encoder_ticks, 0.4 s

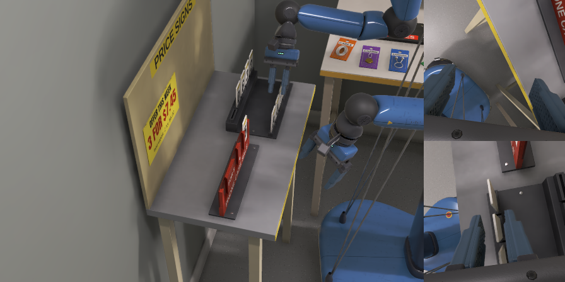R joints 0 -7 109 33 -93 107, 419 -96 126, 12 55 -83, 98 -22 0, 27. L joints 5 -32 132 3 -78 -144, 322 225 130, 38 -2 -93, 60 -76 26, 94. Torso joints 831. Base. Camera 466 1259 1246, 8 -71 -70, -100 -7 -5
2053,1970,3288,2425,986,3264,27,2102,1683,3551,2080,1161,406,94,831,0,0,2048

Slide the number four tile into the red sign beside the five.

2052,1966,3237,2424,1034,3238,15,2103,1683,3551,2080,1161,406,94,831,0,0,2048
